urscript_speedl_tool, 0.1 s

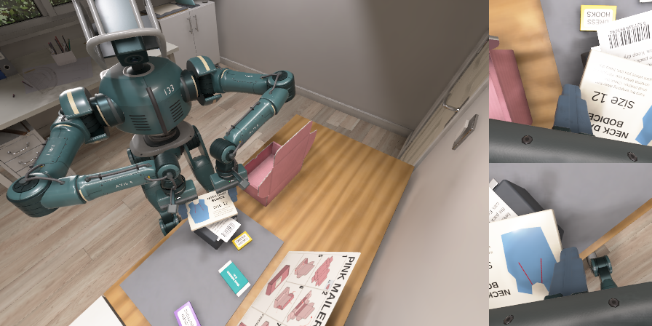R -207 678 362, 3 99 -16, -91 -4 -41, 0. L -47 684 428, 10 99 -14, -90 3 -43, 0. Base. Camera 1621, -1 76 65, 100 1 0

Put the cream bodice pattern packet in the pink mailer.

speedl(in_tool([-0.041, -0.046, -0.008, -0.04, -0.01, 0.11]), a=5) # right
rq_move(255) # right
speedl(in_tool([-0.013, -0.046, -0.001, -0.03, 0.00, 0.18]), a=5) # left
rq_move(254) # left
set_base([0.000, 0.000, 0.00])
